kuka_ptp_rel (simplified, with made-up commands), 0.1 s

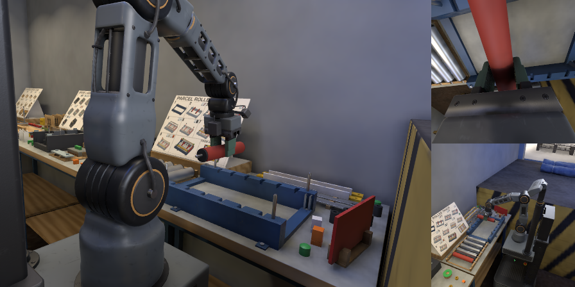R joints -7 -4 121 -1 53 9, 424 41 157, 18 1 -98, -3 -100 -1, 37. Torso joints 434. Base. Camera -189 -356 299, 81 56 -17, 58 -81 6

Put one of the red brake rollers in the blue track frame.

PTP_REL {A1 4.99, A2 0.39, A3 0.51, A4 1.13, A5 -0.89, A6 -5.61}
GRIP(0.7)
